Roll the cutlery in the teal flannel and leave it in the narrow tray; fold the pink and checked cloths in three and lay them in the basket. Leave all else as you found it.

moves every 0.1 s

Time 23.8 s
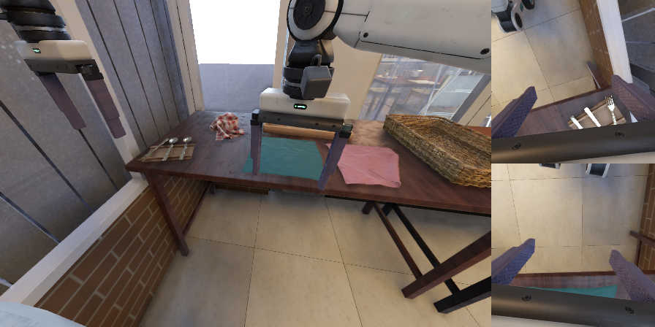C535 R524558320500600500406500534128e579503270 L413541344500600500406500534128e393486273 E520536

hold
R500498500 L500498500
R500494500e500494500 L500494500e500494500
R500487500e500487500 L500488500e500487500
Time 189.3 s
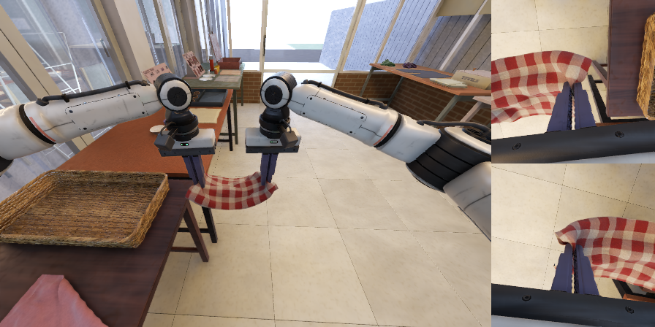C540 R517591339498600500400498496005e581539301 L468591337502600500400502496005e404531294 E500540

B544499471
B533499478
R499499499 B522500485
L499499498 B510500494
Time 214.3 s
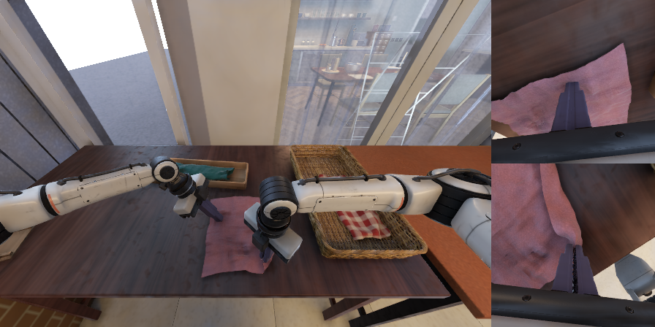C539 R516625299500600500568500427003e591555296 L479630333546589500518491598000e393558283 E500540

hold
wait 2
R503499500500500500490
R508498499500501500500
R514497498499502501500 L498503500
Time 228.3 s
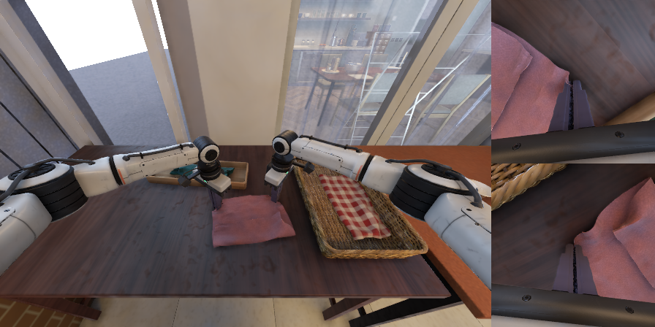C539 R531632354499600500442499419002e582555299 L475631346501600501421500562003e416553298 E500540

R501485490500484509500e525495493 L503487490502515492500
R501478485502477512500e534493489 L504479486504523489500
R502476481503472514500e537496485 L505476482507529487500
R502478479503468514500e535500482 L505478479508532487500
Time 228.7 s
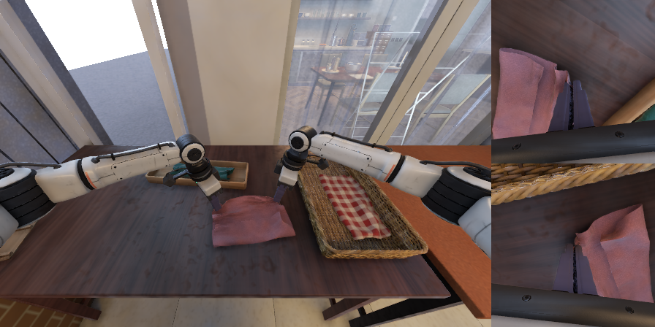C539 R531624348483598500471495404002e595553294 L476624340517598505445506584003e404552293 E500540

R502482477504466512500e529499484 L505482477508534490500
R503487476506465508500 L506487476508534494500
R504494476507465502500 L505493476507534500500
R504500476507466497500 L504499476506534505500e503495503
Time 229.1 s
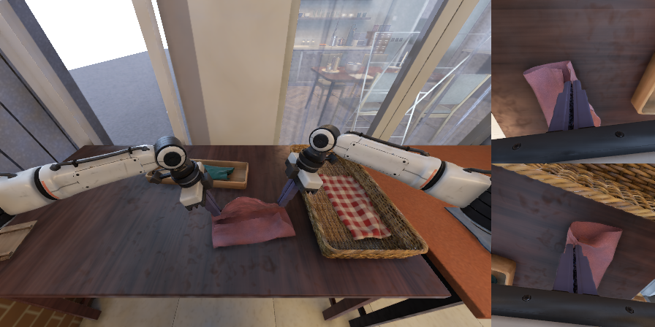C539 R533618337472596496523503403002e605553288 L479618329528596504493497600003e395551287 E500540

R504503478507469494500 L504503479505532509500e509493508
R504505481507473492500 L503505482505527510500e511494509
R504505487506481494500 L502505486503520508500
R502503492504488496500 L501503492502512505500
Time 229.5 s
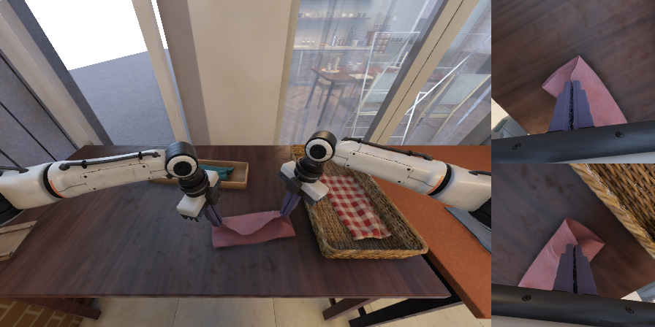C539 R534619329483599497559508420002e607552287 L480619321517599502534492594003e399549291 E500540

R501501496501494498500 L501501496501506502500
hold
R499500500500500500500
hold
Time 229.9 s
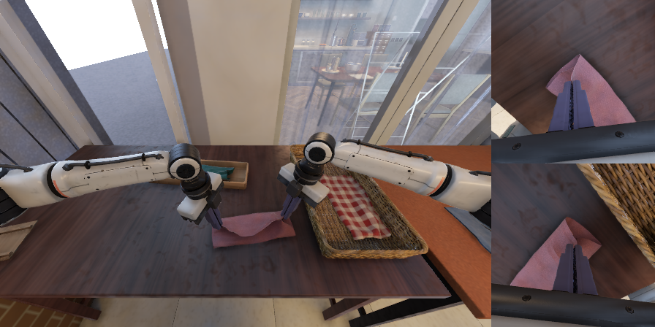C539 R534620328485599497563507423002e606552288 L480620320515599502539492592003e400549291 E500540

L500501500
R501502499500498499500 L500503499500501501500
R501506498501495498500 L500506497500504503500
R501510495502492496500 L501510494500507505500
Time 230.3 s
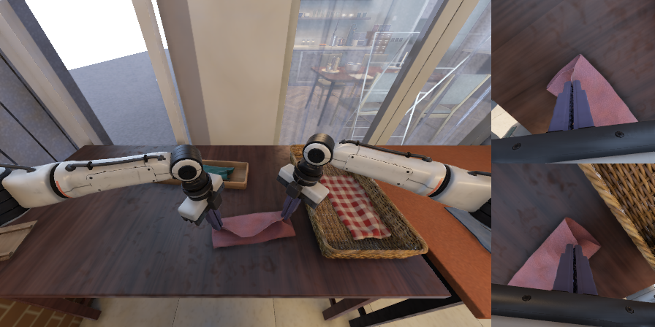C539 R535621328487599498566507425002e606552288 L480621320513599502542493591003e401549292 E500540

R501513493502489494500 L502513492499509506500
R501515493502488493500 L502515491499510507500
R501515493502488493500 L501515491500510507500
R501512494501491494500 L501511493500508505500
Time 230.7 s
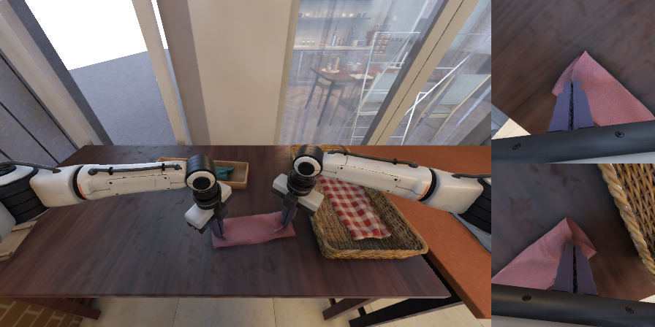C539 R535626325495600499577503436002e603553289 L481626317504600500553498585003e407551295 E500540

R500507496501494497520 L501507495500505503519
R501504498 L500503497500502502500
R503501498 L499501498
L499500498
